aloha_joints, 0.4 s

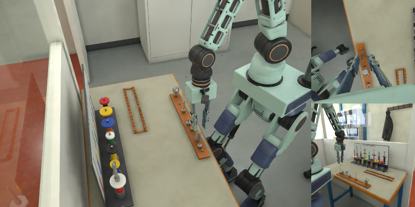R joints 24 14 22 132 3 32 -79, 389 13 158, 5 12 -99, 96 -28 2, 29. Torso joints 335. Base. Camera 922 559 946, -39 -63 -67, -83 56 -4
[0.418, 0.252, 0.389, 2.297, 0.057, 0.565, -1.374, 0.21, 0.335, 0.000, 0.000, 0.000]

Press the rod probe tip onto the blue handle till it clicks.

[0.414, 0.267, 0.388, 2.324, 0.048, 0.531, -1.380, 0.21, 0.335, 0.000, 0.000, 0.000]
